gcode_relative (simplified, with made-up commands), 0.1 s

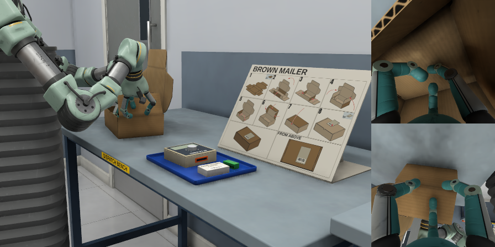R 450 -38 904, 13 50 -85, -92 39 9, 46, tips 0 -38 145, 25 14 144, -24 13 143. L 458 178 810, 1 -9 -100, -3 100 -9, 13, tips 0 -6 141, 17 -9 108, -17 -10 109. Base. Camera 188 -1342 1125, 32 93 -20, 95 -32 0

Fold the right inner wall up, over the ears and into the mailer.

T1 G91 G1 X-0.3 Y4.0 Z-3.3 A0.0 B0.0 C0.0 S62.0
T1 M100 (thumb) 0.0 -8.2 2.3
T1 M100 (index) 13.0 7.6 4.4
T1 M100 (middle) -14.8 8.3 4.7
T2 G91 G1 X0.0 Y0.0 Z0.0 A0.0 B0.0 C0.0 S34.2
